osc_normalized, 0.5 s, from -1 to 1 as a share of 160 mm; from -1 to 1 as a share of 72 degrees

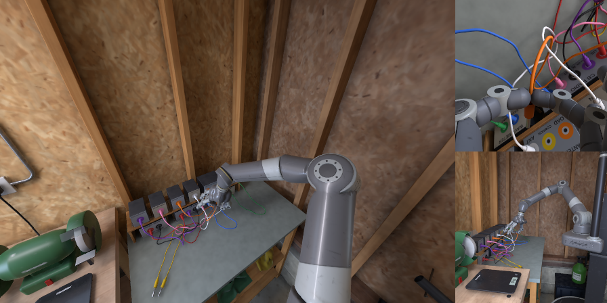R 618 146 161, 20 20 -96, 24 94 24, 0, tips 0 -13 157, 30 94 176, 0 9 160, -30 95 176. Base. Camera 30 147 846, 86 -9 -50, -11 -99 0

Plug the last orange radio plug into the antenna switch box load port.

[0.246, 0.030, -0.033, 0.017, -0.014, 0.445, 1.00, 0.000, 0.000, 0.000, 0.000, 0.000, 0.000, 0.000, 0.000, 0.000, 0.000, 0.000, 0.000, 0.000, 0.000, 0.000]
